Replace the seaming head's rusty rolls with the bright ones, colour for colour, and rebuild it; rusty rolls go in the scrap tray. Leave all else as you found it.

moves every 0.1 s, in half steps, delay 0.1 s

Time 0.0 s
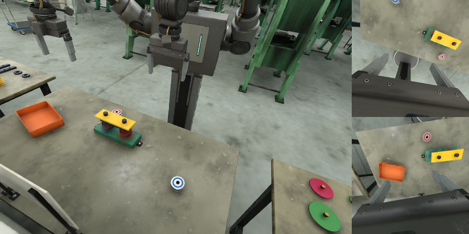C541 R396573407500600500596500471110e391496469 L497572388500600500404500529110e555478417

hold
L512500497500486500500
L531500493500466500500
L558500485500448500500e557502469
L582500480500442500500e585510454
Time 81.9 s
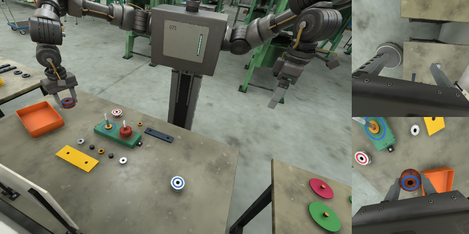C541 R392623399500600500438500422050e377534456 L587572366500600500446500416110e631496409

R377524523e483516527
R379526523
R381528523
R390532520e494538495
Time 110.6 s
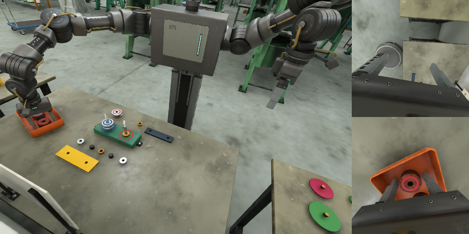C541 R359652394500600500419500441066e379556446 L586572365500600500446500416110e631496408

hold
hold
R500484500
R500468500
R500450500
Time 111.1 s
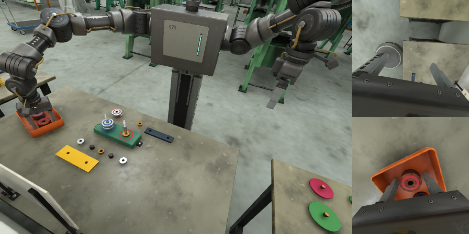C541 R359651395500600500419500441066e379556447 L586572365500600500446500416110e631496408

R506444503500500500506
R525446508
R550458519
R581472532500500500500
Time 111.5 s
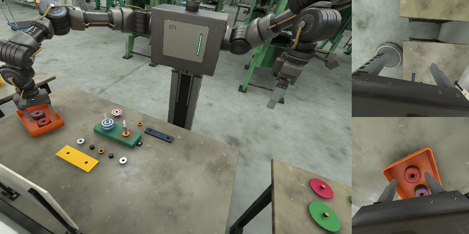C541 R361641395500600500419500441072e377550449 L586572365500600500446500416110e631496408

R605480540
R616486543
R622490546
R622494546
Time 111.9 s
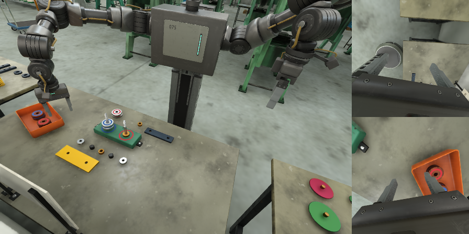C541 R381637403499600500419499441072e373546458 L586572365500600500446500416110e631496408

R622498546
R622502546e507496485
R624504544e517496467
R624508546e524496456
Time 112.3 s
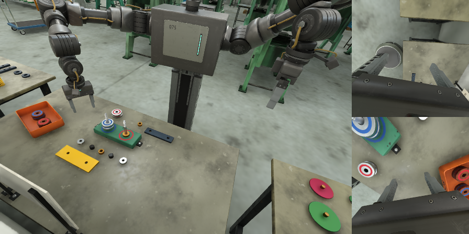C541 R404637411499600499419499441072e373546459 L586572365500600500446500416110e631496408

R624512544e533488443
R614516543e542490436
R603518538e549498432
R578522529
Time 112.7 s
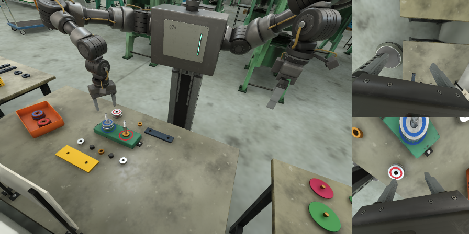C541 R427639419499600500419499441072e379544448 L586572365500600500446500416110e631496408

R550522519
R523516508
hold
hold
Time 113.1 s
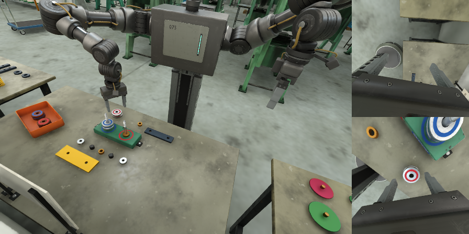C541 R436642422500600500419500441072e385546440 L586572365500600500446500416110e631496408

hold
hold
R496516502
R494532501
R494544501
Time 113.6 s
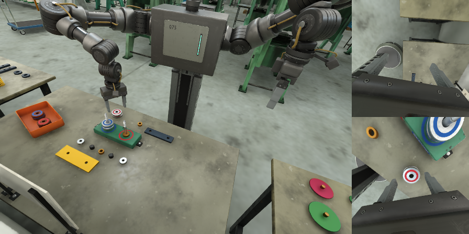C541 R435643422500600500419500441072e384547440 L586572365500600500446500416110e631496408

R498544502
R500536500
R500524502
R500512500
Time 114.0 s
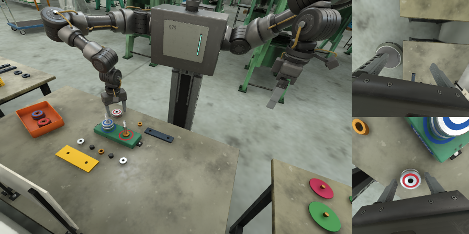C541 R435651423500600500419500441072e384554440 L586572365500600500446500416110e631496408

hold
hold
R500500500500500500460
R500500500500500500460
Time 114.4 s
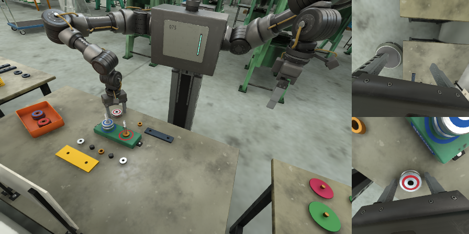C541 R435653423500600500419500441072e384555440 L586572365500600500446500416110e631496408

R500500500500500500460
R500500500500500500460
R500500500500500500490
R500500500500500500490
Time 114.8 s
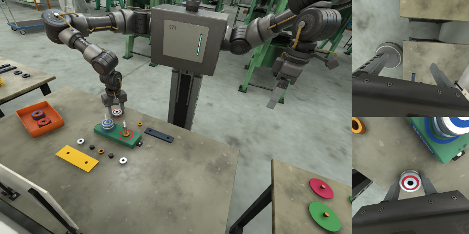C541 R435653422500600500419500441050e384555440 L586572365500600500446500416110e631496408

R500500500500500500490
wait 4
R500488500
R500474498
R507446487
R517426471
R529412450e530428475
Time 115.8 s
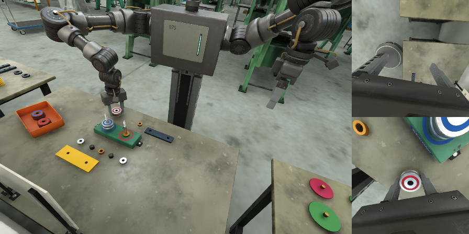C541 R435649422500600500419500441050e384552440 L586572365500600500446500416110e631496408

R538414433e546428464
R544420420e552436461
R548428414e556446459
R548434412e570434458
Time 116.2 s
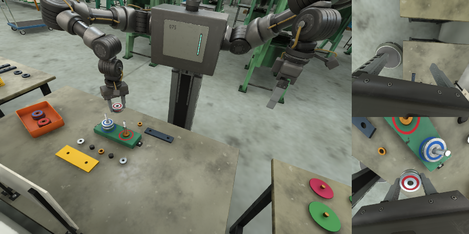C541 R441633410500600500419500441050e392539434 L586572365500600500446500416110e631496408

R550438412e576436459
R549446410e576450461
R548456414e570472462
R539478427e557490467
